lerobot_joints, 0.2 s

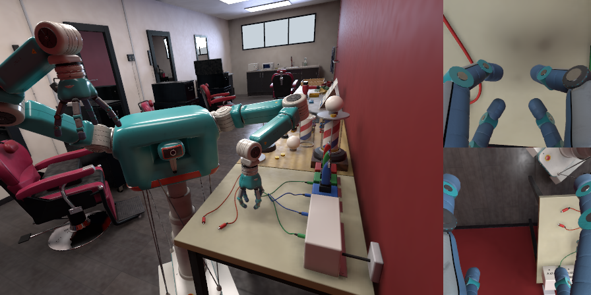R joints 125 63 -70 91 129 -115 -24, 365 -205 439, 0 0 -100, 0 100 0, 126, tips 0 -73 123, 72 0 123, 0 72 123, -72 0 123. L joints 87 72 -91 130 87 -69 -4, 366 247 59, 5 -3 -100, -18 98 -4, 40, tips 0 26 123, 27 0 123, 0 -27 123, -27 0 124. Torso joints 398. Base. Camera 1017 -28 574, -90 25 -37, 30 95 -9
{"right_j1.pos": 124.6, "right_j2.pos": 63.3, "right_j3.pos": -69.5, "right_j4.pos": 91.2, "right_j5.pos": 129.4, "right_j6.pos": -115.1, "right_j7.pos": -23.6, "right_grip.pos": 100, "right_thumb_x.pos": 0.0, "right_thumb_y.pos": -72.5, "right_thumb_z.pos": 123.2, "right_index_x.pos": 72.4, "right_index_y.pos": 0.0, "right_index_z.pos": 123.3, "right_middle_x.pos": 0.0, "right_middle_y.pos": 72.4, "right_middle_z.pos": 123.3, "right_ring_x.pos": -72.4, "right_ring_y.pos": 0.0, "right_ring_z.pos": 123.3, "left_j1.pos": 86.9, "left_j2.pos": 72.3, "left_j3.pos": -90.6, "left_j4.pos": 129.7, "left_j5.pos": 86.5, "left_j6.pos": -69.1, "left_j7.pos": -3.9, "left_grip.pos": 32, "left_thumb_x.pos": 0.0, "left_thumb_y.pos": 26.5, "left_thumb_z.pos": 122.9, "left_index_x.pos": 27.1, "left_index_y.pos": 0.0, "left_index_z.pos": 123.1, "left_middle_x.pos": 0.0, "left_middle_y.pos": -26.9, "left_middle_z.pos": 123.3, "left_ring_x.pos": -26.7, "left_ring_y.pos": 0.0, "left_ring_z.pos": 123.5, "t1.pos": 398.3, "forward.pos": 0.0, "left.pos": 0.0, "turn_left.pos": 0.0}

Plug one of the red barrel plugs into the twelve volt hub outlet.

{"right_j1.pos": 124.6, "right_j2.pos": 63.3, "right_j3.pos": -69.5, "right_j4.pos": 91.3, "right_j5.pos": 129.4, "right_j6.pos": -115.1, "right_j7.pos": -23.6, "right_grip.pos": 100, "right_thumb_x.pos": 0.0, "right_thumb_y.pos": -72.5, "right_thumb_z.pos": 123.2, "right_index_x.pos": 72.3, "right_index_y.pos": 0.0, "right_index_z.pos": 123.3, "right_middle_x.pos": 0.0, "right_middle_y.pos": 72.3, "right_middle_z.pos": 123.3, "right_ring_x.pos": -72.3, "right_ring_y.pos": 0.0, "right_ring_z.pos": 123.3, "left_j1.pos": 88.1, "left_j2.pos": 64.8, "left_j3.pos": -90.4, "left_j4.pos": 127.0, "left_j5.pos": 87.2, "left_j6.pos": -69.7, "left_j7.pos": -12.2, "left_grip.pos": 32, "left_thumb_x.pos": 0.0, "left_thumb_y.pos": 26.2, "left_thumb_z.pos": 123.2, "left_index_x.pos": 27.0, "left_index_y.pos": 0.0, "left_index_z.pos": 123.4, "left_middle_x.pos": 0.0, "left_middle_y.pos": -26.5, "left_middle_z.pos": 123.2, "left_ring_x.pos": -26.3, "left_ring_y.pos": 0.0, "left_ring_z.pos": 123.5, "t1.pos": 398.7, "forward.pos": 0.2, "left.pos": 0.0, "turn_left.pos": 0.0}
